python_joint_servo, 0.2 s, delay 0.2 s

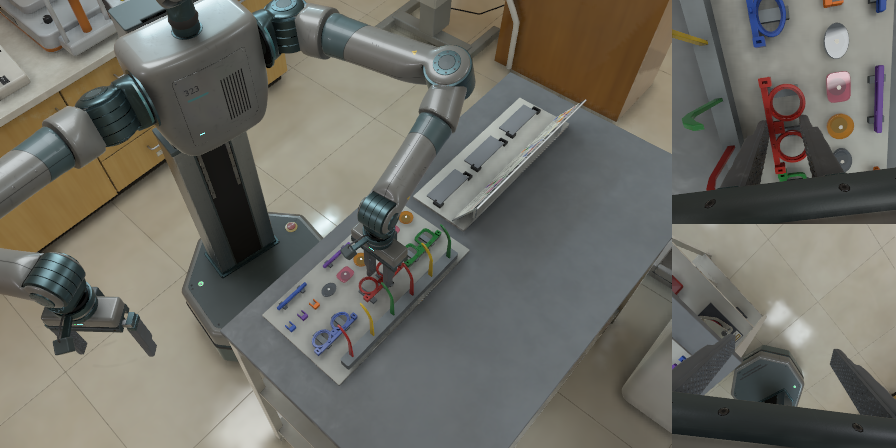R joints 112 73 -98 110 -79 100 -103, 503 -470 266, 0 1 -100, -64 -77 0, 128. L joints 95 25 -112 99 91 -69 -7, 596 97 50, 0 0 -100, -99 -17 0, 41. Torso joints 743. Base. Camera 1179 -359 1316, -50 30 -81, 59 80 -7
right.servo_j([1.960, 1.281, -1.715, 1.914, -1.387, 1.744, -1.801])
right.gripper.move(0.128)
left.servo_j([1.655, 0.435, -1.961, 1.736, 1.587, -1.205, -0.118])
left.gripper.move(0.041)
torso.move(0.743)
base.move(0.000, 0.000, 0.000)

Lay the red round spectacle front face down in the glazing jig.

right.servo_j([1.966, 1.279, -1.711, 1.910, -1.382, 1.752, -1.802])
left.servo_j([1.724, 0.676, -2.006, 1.901, 1.576, -1.210, -0.204])
left.gripper.move(0.002)
torso.move(0.739)
